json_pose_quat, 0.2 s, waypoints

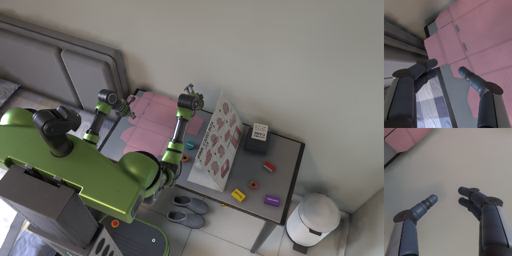R 781 -130 225, 81 41 -42, -1 73 69, 39, tips 0 -29 145, 12 28 147, -12 28 147. L 616 186 104, 56 13 -82, -37 -84 -39, 40, tips 0 29 145, 12 -28 146, -12 -28 146. Base. Camera -295 -551 1633, 51 20 -84, 38 -92 1
{"right": {"position": [0.781, -0.130, 0.225], "rotation": [0.424, 0.164, 0.827, 0.331], "gripper": 0.039, "thumb": [0.000, -0.029, 0.145], "index": [0.012, 0.028, 0.147], "middle": [-0.012, 0.028, 0.147]}, "left": {"position": [0.616, 0.186, 0.104], "rotation": [0.140, -0.921, 0.242, -0.270], "gripper": 0.040, "thumb": [0.000, 0.029, 0.145], "index": [0.012, -0.028, 0.146], "middle": [-0.012, -0.028, 0.146]}, "base": [0.000, 0.000, 0.000]}

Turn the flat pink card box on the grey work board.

{"right": {"position": [0.787, -0.134, 0.145], "rotation": [0.359, 0.186, 0.872, 0.275], "gripper": 0.040}, "left": {"position": [0.636, 0.225, 0.090], "rotation": [0.153, -0.925, 0.252, -0.238], "index": [0.012, -0.028, 0.147]}}
